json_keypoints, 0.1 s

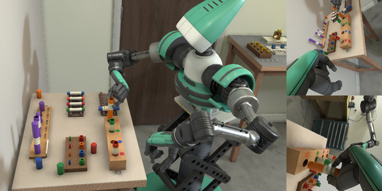R 486 -11 127, 72 39 -57, -47 89 1, 8, tips 15 29 124, 15 62 125, 6 44 67, -10 41 60, -21 40 54. L 526 422 187, 18 3 -98, -23 97 -1, 14, tips 15 -26 125, 15 -67 126, 6 -43 74, -10 -40 66, -22 -39 59. Base. Camera 956 1001 843, -45 -73 -51, -88 47 9
{"right": {"points": [399.4, -57.5, 195.5, 492.8, -23.9, 126.6, 479.6, 1.3, 126.8], "thumb": [15.5, 29.4, 123.9], "index": [15.3, 61.7, 125.4], "middle": [6.4, 43.9, 67.1], "ring": [-10.3, 41.2, 59.9], "little": [-21.2, 39.9, 54.2]}, "left": {"points": [504.8, 418.3, 304.6, 522.3, 438.7, 186.4, 530.1, 405.3, 186.7], "thumb": [15.0, -25.8, 124.6], "index": [15.0, -67.1, 125.7], "middle": [6.4, -43.3, 74.0], "ring": [-10.3, -40.0, 66.1], "little": [-21.7, -38.6, 59.3]}, "base": [0.0, 0.0, 0.000]}

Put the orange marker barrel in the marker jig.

{"right": {"points": [398.2, -57.6, 191.2, 489.7, -20.3, 122.3, 480.4, -2.6, 122.4], "thumb": [16.1, 35.4, 122.5], "index": [16.5, 56.4, 124.7], "middle": [6.3, 43.7, 67.5], "ring": [-10.5, 41.5, 59.6], "little": [-20.4, 39.4, 54.5]}, "left": {"points": [504.7, 418.2, 304.7, 522.2, 438.5, 186.5, 529.9, 405.3, 186.8], "thumb": [14.4, -25.9, 124.2], "index": [14.7, -67.5, 125.7], "middle": [6.3, -43.5, 74.9], "ring": [-10.4, -40.1, 66.3], "little": [-21.4, -38.6, 59.3]}, "base": [-0.1, -0.1, 0.000]}
